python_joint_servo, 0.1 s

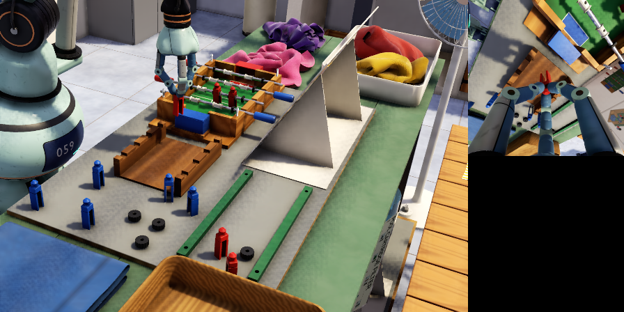R joints -20 -1 132 -10 38 17, 299 100 165, 5 -3 -100, 98 19 5, 8, tips 0 -11 146, 10 6 146, -11 7 147. Torso joints 230. Base. Camera 885 -962 726, -32 79 -52, 91 41 6
arm.servo_j([-0.351, -0.021, 2.312, -0.178, 0.660, 0.289])
arm.gripper.move(0.008)
arm.move_thumb(0.000, -0.011, 0.146)
arm.move_index(0.010, 0.006, 0.146)
arm.move_middle(-0.011, 0.007, 0.147)
torso.move(0.230)
base.move(0.000, 0.000, 0.000)

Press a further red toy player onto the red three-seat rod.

arm.servo_j([-0.539, 0.016, 2.280, -0.211, 0.667, 0.361])
arm.gripper.move(0.000)
arm.move_thumb(0.000, 0.001, 0.140)
arm.move_index(-0.004, -0.002, 0.137)
arm.move_middle(0.007, -0.004, 0.135)
